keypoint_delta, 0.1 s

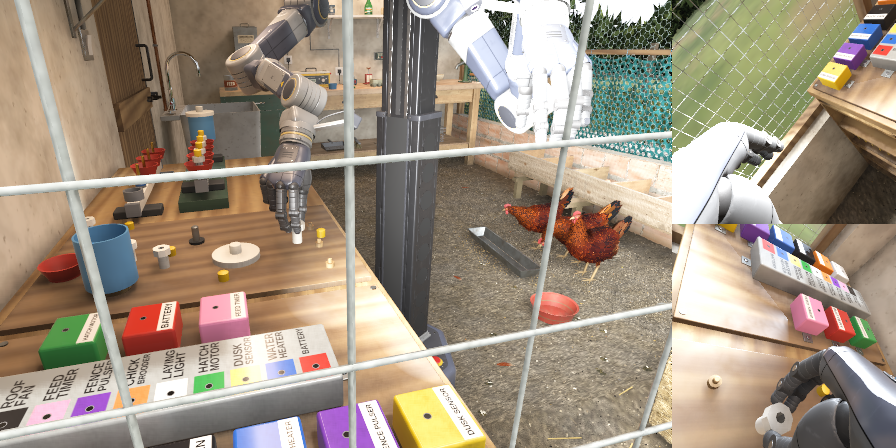R -78 292 734, 0 100 -1, -28 0 -96, 23, tips 15 28 124, 24 66 125, 6 66 125, -9 40 63, -21 39 56. L 276 112 623, 0 100 0, 11 0 99, 96, tips 15 12 123, 21 -106 124, 4 -106 125, -13 -107 122, -28 -104 102. Base. Camera 1221, -1 38 93, 100 2 0

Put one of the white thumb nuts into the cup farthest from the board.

R474458531496500486505500515t501512497i499493498m500493498r500500498l500500498 L500500500500499501500499501
